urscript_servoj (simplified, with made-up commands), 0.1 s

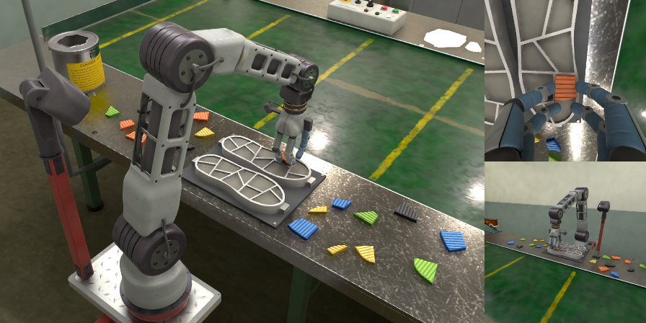R joints 11 9 110 0 60 -13, 766 -89 56, 0 0 -100, 100 3 0, 29, tips 18 -22 147, 18 23 147, -18 15 144, -18 -15 144. Torso joints 205. Camera -170 -614 879, 63 46 -62, 60 -80 2
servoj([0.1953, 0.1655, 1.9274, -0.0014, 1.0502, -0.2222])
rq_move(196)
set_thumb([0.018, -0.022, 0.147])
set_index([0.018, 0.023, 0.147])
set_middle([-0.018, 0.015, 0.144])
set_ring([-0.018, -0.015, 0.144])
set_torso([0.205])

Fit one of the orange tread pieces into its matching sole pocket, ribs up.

servoj([0.1954, 0.1667, 1.9300, -0.0013, 1.0459, -0.2224])
rq_move(226)
set_thumb([0.018, -0.016, 0.145])
set_index([0.018, 0.015, 0.144])
set_ring([-0.018, -0.014, 0.144])
